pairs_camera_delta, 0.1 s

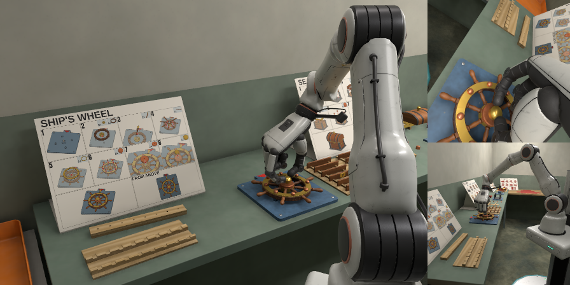R 211 110 1171, 9 90 42, -94 22 -28, 6, tips 15 45 156, 33 81 157, 9 63 99, -14 59 88, -31 58 79. Base. Camera 603, -1 -92 -38

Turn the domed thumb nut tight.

position x=+0 y=+1 z=+0 grip=-6 thumb thumb_x=+8 thumb_y=+7 thumb_z=-3 index index_x=-5 index_y=-5 index_z=-3 middle middle_x=+0 middle_y=+0 middle_z=-1 ring ring_x=+0 ring_y=+0 ring_z=-1 little little_x=+0 little_y=+0 little_z=+0
